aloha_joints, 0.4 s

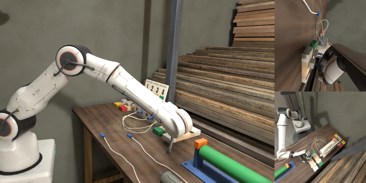R joints 27 39 85 47 97 137, 765 -56 74, 83 38 -41, -38 92 10, 0, tips 24 52 154, 26 79 157, 9 64 89, -15 61 79, -31 60 72. Torso joints 398. Base. Camera 266 -809 443, 33 91 -24, 94 -33 5
[0.463, 0.684, 1.479, 0.826, 1.701, 2.389, 0.00, 0.024, 0.052, 0.154, 0.026, 0.079, 0.157, 0.009, 0.064, 0.089, -0.015, 0.061, 0.079, -0.031, 0.060, 0.072, 0.398, 0.000, 0.000, 0.000]

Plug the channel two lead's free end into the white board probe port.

[0.462, 0.694, 1.483, 0.828, 1.697, 2.379, 0.00, 0.029, 0.075, 0.142, 0.031, 0.057, 0.143, 0.009, 0.064, 0.089, -0.015, 0.061, 0.079, -0.031, 0.060, 0.072, 0.397, 0.000, 0.000, 0.000]
